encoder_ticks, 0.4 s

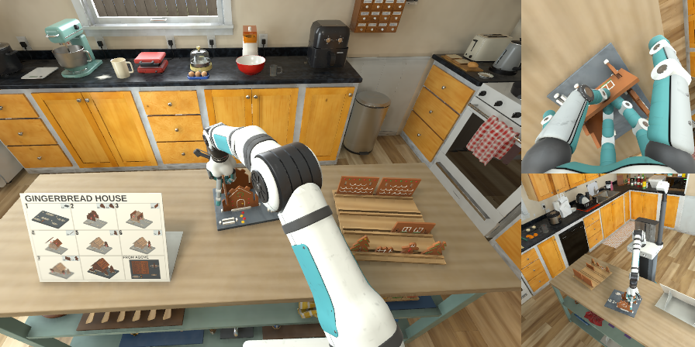R joints -26 51 66 -5 51 108, 727 307 988, 22 3 -97, 18 -98 1, 3, tips 0 -8 145, 90 -29 145, 6 8 145, -6 8 145, -100 -33 140. Torso joints 723. Base. Camera 27 186 1674, 73 -2 -68, -3 -100 0
1752,2626,2798,1989,2628,3281,3,0,-8,145,90,-29,145,6,8,145,-6,8,145,-100,-33,140,723,0,0,2048

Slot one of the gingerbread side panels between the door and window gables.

1752,2631,2798,1989,2622,3281,11,0,17,126,89,-29,145,-5,-12,129,5,-12,129,-100,-33,141,723,0,0,2048
